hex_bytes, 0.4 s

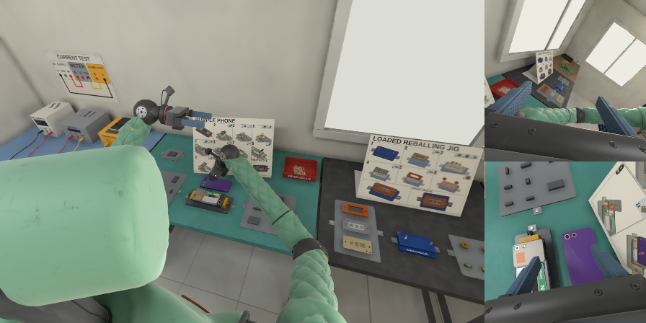R -191 838 816, -53 83 15, 29 1 96, 86. L -149 450 724, 99 12 -11, -6 -33 -94, 110. Base. Camera 916, -3 67 74, 100 4 0

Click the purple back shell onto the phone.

6B49449087FE80D7FE386800800800800800800000800800800
